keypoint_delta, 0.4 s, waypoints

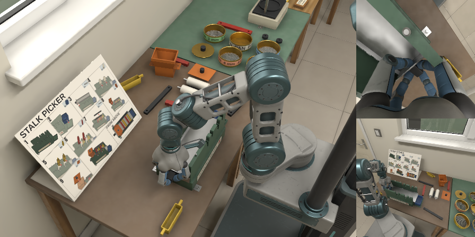R -22 1041 661, 0 100 0, -47 0 -88, 27, tips 0 -23 156, 16 0 156, 0 24 158, -17 0 156. Camera 1115, 0 75 66, 100 0 0

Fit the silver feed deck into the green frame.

R500501500505500509495500491t500494500i506500500m500506500r494500500
